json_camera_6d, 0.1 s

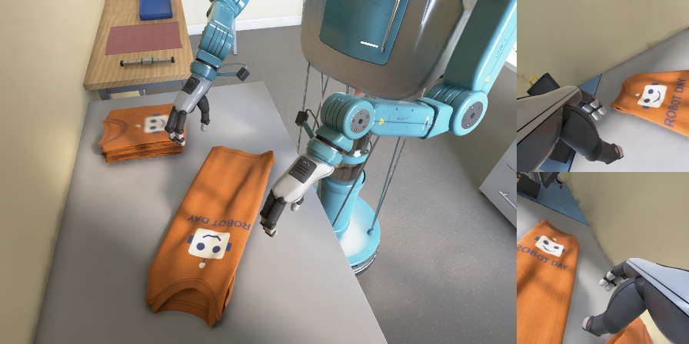R -163 -96 800, -6 75 66, -63 48 -61, 62, tips 15 8 124, 21 85 125, 4 85 125. L 47 85 625, -11 73 67, 67 -44 59, 62, tips 15 -8 125, 21 -85 125, 4 -85 126. Base. Camera 652, 0 -70 -72
{"right": {"position": [-0.163, -0.096, 0.800], "rotation": [0.772, 0.451, -0.447, -0.632, 0.479, -0.609], "gripper": 0.062, "thumb": [0.015, 0.008, 0.124], "index": [0.021, 0.085, 0.125], "middle": [0.004, 0.085, 0.125]}, "left": {"position": [0.047, 0.085, 0.625], "rotation": [-0.731, -0.517, 0.446, 0.674, -0.441, 0.593], "gripper": 0.062, "thumb": [0.015, -0.008, 0.125], "index": [0.021, -0.085, 0.125], "middle": [0.004, -0.085, 0.126]}, "base": [0.000, 0.000, 0.000]}

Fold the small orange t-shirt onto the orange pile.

{"right": {"position": [-0.168, -0.081, 0.781], "rotation": [0.834, 0.380, -0.400, -0.551, 0.540, -0.636], "gripper": 0.062, "thumb": [0.015, 0.008, 0.124], "index": [0.021, 0.085, 0.125], "middle": [0.004, 0.086, 0.125]}, "left": {"position": [0.033, 0.071, 0.633], "rotation": [-0.782, -0.477, 0.400, 0.616, -0.492, 0.616], "gripper": 0.062, "thumb": [0.015, -0.008, 0.124], "index": [0.021, -0.086, 0.125], "middle": [0.004, -0.085, 0.126]}, "base": [0.000, 0.000, 0.000]}
